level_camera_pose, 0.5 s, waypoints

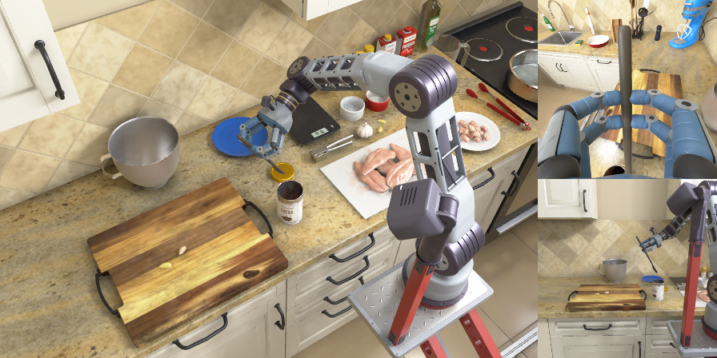R -63 999 952, -58 48 -66, -73 4 68, 5, tips 18 -11 129, 18 10 129, -18 10 128, -18 -11 128. Base. Camera 1339, -1 76 65, 100 2 0
R484750488442548434427504568005t500500500i500500500m500500500r500500500 B500500500

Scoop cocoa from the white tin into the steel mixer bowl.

R497750490432537437434506575000t500516489i500473479m500473480r500526481
